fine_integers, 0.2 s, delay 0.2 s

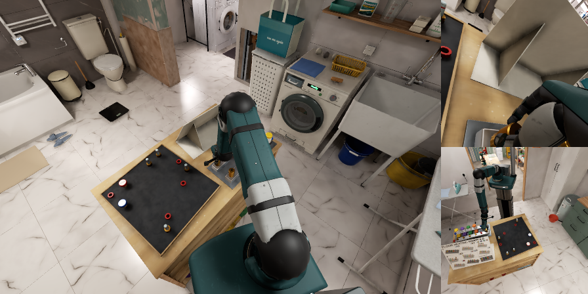R 610 -18 96, 0 0 -100, 100 -7 0, 9, tips 21 30 124, 17 64 125, 7 44 70. Base. Head -18 52. Camera 12 154 1001, 59 -19 -79, -31 -95 0
61003,-1801,9615,22929,21454,-3,895,2143,3000,12385,1698,6350,12529,650,4439,6951,0,0,0,-3168,9045

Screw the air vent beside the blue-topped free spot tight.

60885,-2577,9667,23062,21315,-2,2303,1648,1992,12435,1566,7186,12592,650,4438,6876,-11,0,-42,-3162,9046
